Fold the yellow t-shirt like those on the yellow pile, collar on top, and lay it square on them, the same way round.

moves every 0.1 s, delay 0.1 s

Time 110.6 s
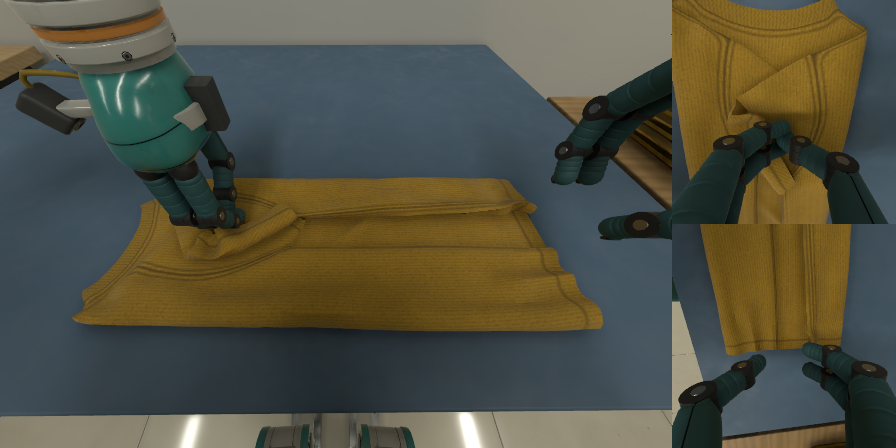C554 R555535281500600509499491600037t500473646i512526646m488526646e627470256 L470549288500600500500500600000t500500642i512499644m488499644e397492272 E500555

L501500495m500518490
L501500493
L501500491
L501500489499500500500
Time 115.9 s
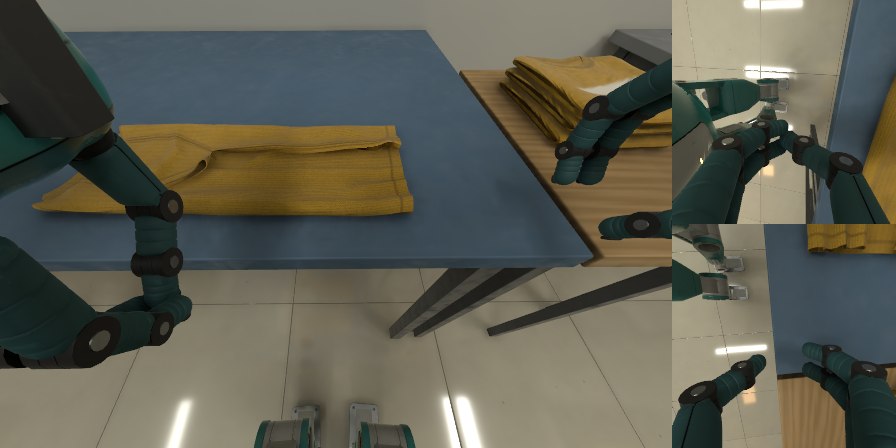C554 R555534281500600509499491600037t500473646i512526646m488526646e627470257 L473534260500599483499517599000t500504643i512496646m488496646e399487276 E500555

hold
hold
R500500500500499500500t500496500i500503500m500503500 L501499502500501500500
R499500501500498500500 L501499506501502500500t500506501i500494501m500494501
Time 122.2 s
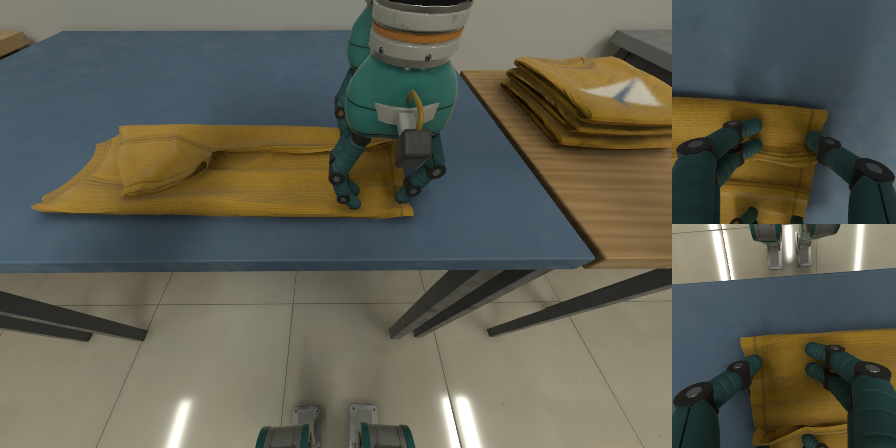C554 R514553298500600500400500500041t500470645i512528646m488528646e586484285 L515552331500600500600500501041t500529645i512472646m488471646e455481288 E500555

Rt500505500i500496500m500495500 Lt500495500i500505500m500505500
Rt500505500i500496500m500495500 Li500505500m500505500
Rt500505500i500496500m500495500 Lt500496500m500505500
Rt500505500i500496500m500495500 Lt500496500i500505500m500505500
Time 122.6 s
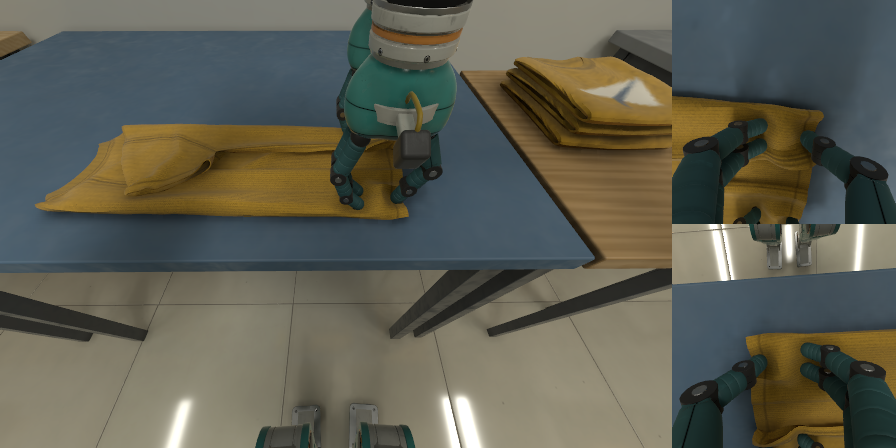C554 R514553298501600500400501500031t500476645i512524646m488523646e586484285 L516552331500600500600500501031t500524645i512477646m488477646e455481288 E500555

Rt500504500i500496500m500495500 Lt500496500i500505500m500504500
Rt500504500m500495500 Lt500496500m500504500
Rt500504500i500496500m500495500 Lt500496500i500504500m500504500
Rt500504500m500495500 Lt500496500i500504500m500504500
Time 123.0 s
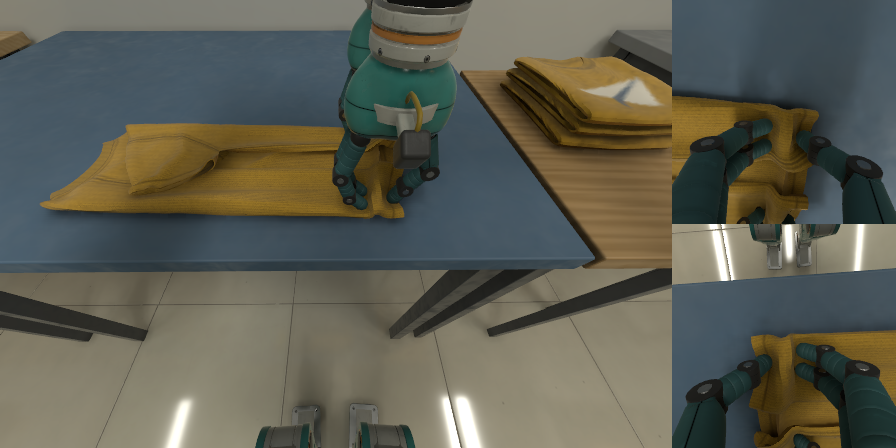C554 R514553298500600500400500500021t500480645i512520646m488518647e586484285 L516552331500600500600500501022t500520645i512481646m488481646e455481288 E500555

Rt500504501i500497501m500495500 Lt500496500i500504500m500504500
Rt500504501i500497501m500495500 Li500504500m500504500
Rt500504500i500496500m500495500 Lt500496500i500504500m500504500
Rt500506500i500495500m500494500 Li500505500m500504500
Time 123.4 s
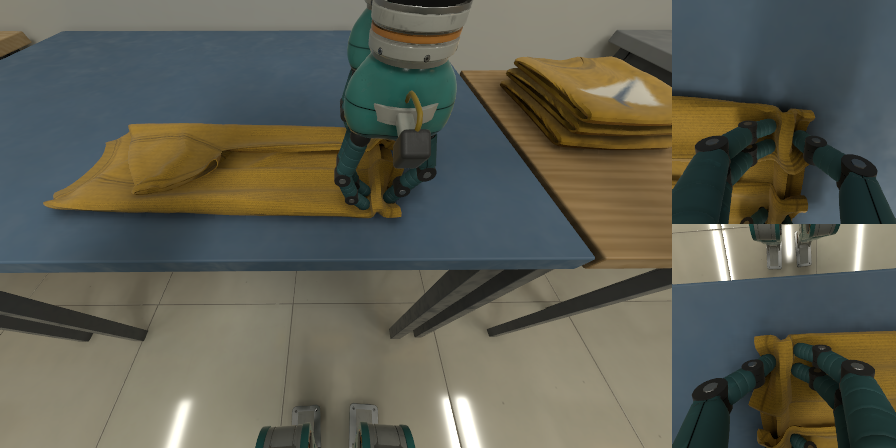C554 R514553298500600500400500500014t500484646i512517647m488514647e586484285 L516552331500600500600500500014t500516645i512485646m488485646e455481288 E500555

Rt500506500i500495500m500494500 Lt500496500i500505500m500504500
Rt500501500i500495500m500493499 Lt500496500i500505500m500505500
Ri500494500m500492499 Lt500496500i500506500m500505500
Ri500494499 Lt500496500i500506500m500505500
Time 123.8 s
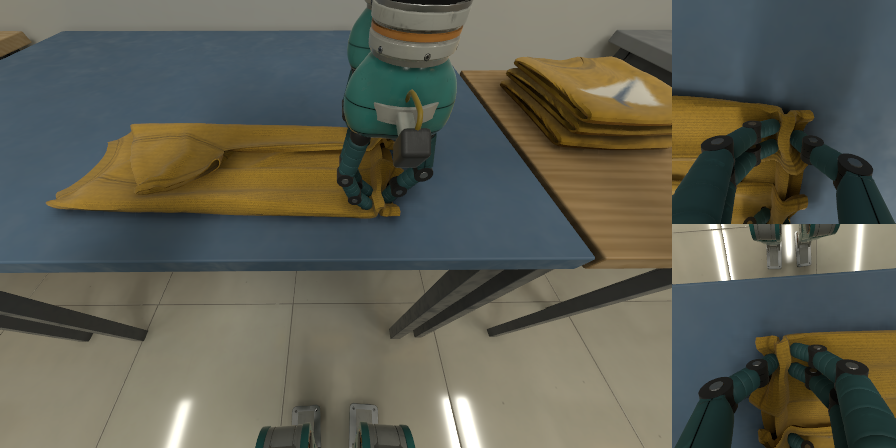C554 R514552298500600500400500500008t500486646i512513647m488510648e586484285 L516552331500600500600500500008t500514645i512488647m488488647e455481288 E500555

Ri500494499m500493499 Lt500501500i500506500m500506500
R502503500500500500500i500493500m500492499 Li500507499m500506500
Li500508499m500507499
Ri500493499m500497498 Lt500499500i500508499m500508499
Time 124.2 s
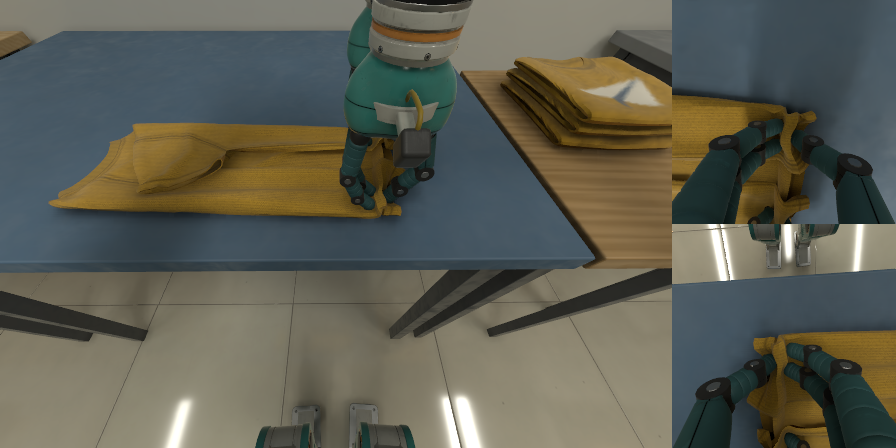C554 R514552298500600500400500500006t500484646i512509648m488505649e586484285 L515551331500600500600500501006t500516646i512493648m488492648e455481288 E500555

Rt500508497i500492497m500491496 Li500503499m500503499
Rt500520491i500484492m500483491 Lt500487495i500511495m500510495
Rt500529484i500477487m500475486 Lt500476488i500519489m500519490
Rt500531482i500476486m500474485 Lt500468482i500525485m500525486
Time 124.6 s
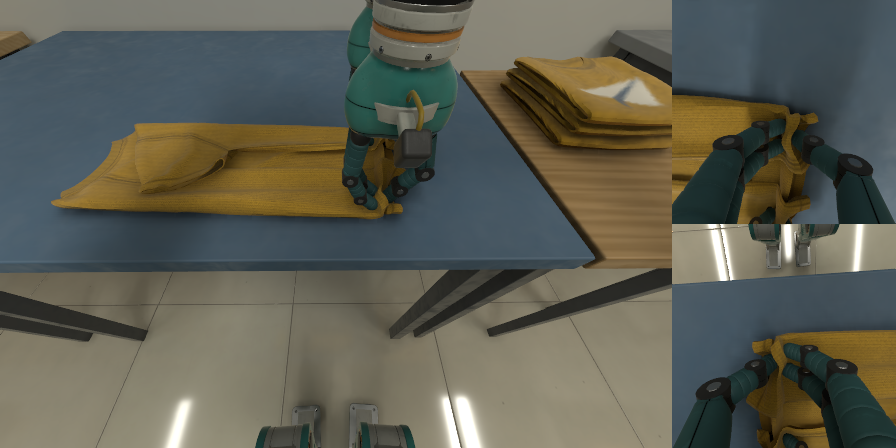C554 R514552298500600500400500500001t500487645i512506647m488504647e587484285 L515551331500600500600500501002t500514645i512495647m488495647e455481288 E500555

Rt500530483 Lt500470483
R501502501t500529483 L499502500
R500500501 L499500501
R498496500 L497496501
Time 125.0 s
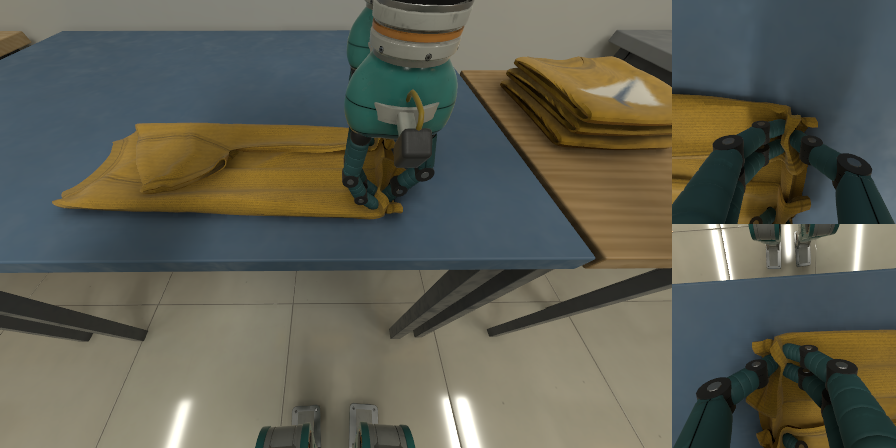C554 R514552298500600500400500500001t500487645i512506647m488504647e586484285 L515551331500600500600500500000t500513645i512496647m488496647e454481288 E500555

R496491500 L495491501
R493487500 L493487501
R492486500 L492486500
R491485500 L492485500
